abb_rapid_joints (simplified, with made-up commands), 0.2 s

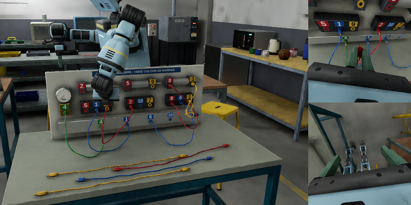R joints 97 35 -79 121 -85 100 -94, 346 -120 326, 0 0 -100, 0 -100 0, 110. L joints -4 122 -49 103 -14 73 24, 151 485 238, -27 -72 -64, -94 33 2, 12. Torso joints 516. Base. Camera 394 1833 671, -31 -90 -30, -95 32 1
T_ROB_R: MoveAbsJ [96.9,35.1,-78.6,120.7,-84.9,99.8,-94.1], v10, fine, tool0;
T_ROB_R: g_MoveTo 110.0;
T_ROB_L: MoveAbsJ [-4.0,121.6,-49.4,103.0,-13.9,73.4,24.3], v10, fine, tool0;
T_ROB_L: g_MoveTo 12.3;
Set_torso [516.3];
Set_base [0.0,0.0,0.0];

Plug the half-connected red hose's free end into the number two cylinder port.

T_ROB_L: MoveAbsJ [-3.6,122.5,-44.4,103.7,-8.2,71.0,32.6], v300, fine, tool0;
T_ROB_L: g_MoveTo 0.0;
Set_base [0.0,0.1,0.0];
